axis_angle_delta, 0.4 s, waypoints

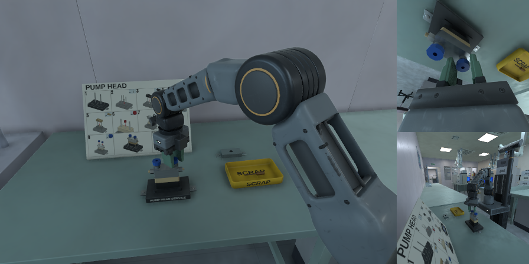R 486 310 129, 0 0 -100, 73 -68 0, 30. Base. Camera -86 253 544, 87 -3 -49, -5 -100 -2

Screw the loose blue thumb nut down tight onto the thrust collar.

position: 0.0 0.0 0.0; rotation: 0.00 0.00 1.00 11.0
base: 0.1 0.0 0.0
